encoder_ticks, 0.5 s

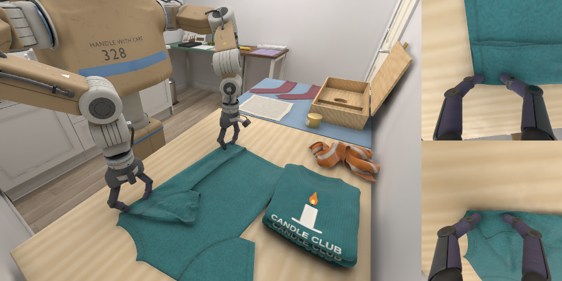R joints 93 35 -120 103 -62 -5 76, 363 -275 20, 0 0 -100, 16 99 0, 40, tips 0 -28 146, 0 28 147. L joints 90 -2 -121 64 -61 12 -120, 440 107 20, 0 0 -100, -17 -99 0, 30, tips 0 24 146, 0 -23 147. Torso joints 518. Base. Camera 740 -439 468, -48 67 -57, 82 57 -1
3101,2445,685,3219,1346,1989,2911,40,0,-28,146,0,28,147,3076,2029,667,2777,1355,2186,678,30,0,24,146,0,-23,147,518,0,0,2048

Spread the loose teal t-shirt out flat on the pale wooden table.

3097,2450,689,3215,1340,2025,2903,40,0,-29,146,0,28,147,3077,2051,681,2829,1352,2162,705,29,0,24,147,0,-23,146,518,0,0,2048
